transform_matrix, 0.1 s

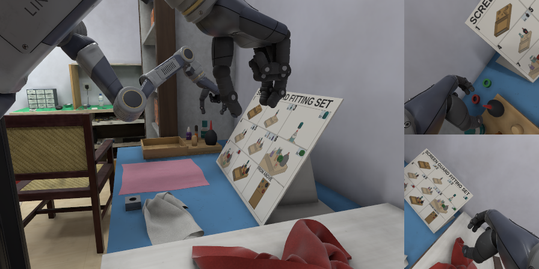R 418 -400 274, 20 4 -98, 96 17 20, 40, tips 15 19 124, 24 74 125, 6 74 125, -10 40 66, -21 39 59. L 584 255 168, 4 14 -99, -96 28 0, 58, tips 15 -10 124, 24 -83 125, 6 -83 125, -10 -40 66, -22 -39 59. Base. Camera 250 -722 310, 28 93 -23, 96 -28 0
right matrix: -0.179 0.964 0.197 0.418 0.984 0.175 0.039 -0.400 0.003 0.201 -0.980 0.274; gripper: 0.040; thumb: 0.015 0.019 0.124; index: 0.024 0.074 0.125; middle: 0.006 0.074 0.125; ring: -0.010 0.040 0.066; little: -0.021 0.039 0.059
left matrix: -0.278 -0.960 0.039 0.584 -0.949 0.280 0.142 0.255 -0.147 0.002 -0.989 0.168; gripper: 0.058; thumb: 0.015 -0.010 0.124; index: 0.024 -0.083 0.125; middle: 0.006 -0.083 0.125; ring: -0.010 -0.040 0.066; little: -0.022 -0.039 0.059
base: 0.000 0.000 0.000

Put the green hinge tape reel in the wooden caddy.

right index: 0.024 0.073 0.125
left matrix: -0.410 -0.908 0.086 0.631 -0.892 0.419 0.169 0.224 -0.189 -0.007 -0.982 0.154; ring: -0.010 -0.040 0.065; little: -0.021 -0.039 0.059
